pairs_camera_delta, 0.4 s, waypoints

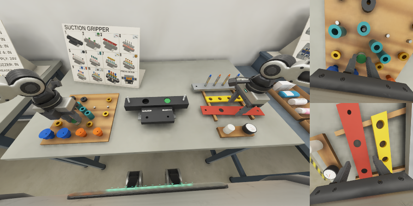R 373 18 480, 0 62 79, 1 -79 62, 66. L -351 71 449, 0 61 79, 100 -4 3, 29. Base. Head -3 52. Camera 426, 0 -61 -79

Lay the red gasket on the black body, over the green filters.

R: position x=+0 y=+0 z=+0 | L: position x=+5 y=-16 z=-20 grip=-10 | base forward=+0 left=+0 turn_left=+0.0 | head pan=+0.0 tilt=-0.1
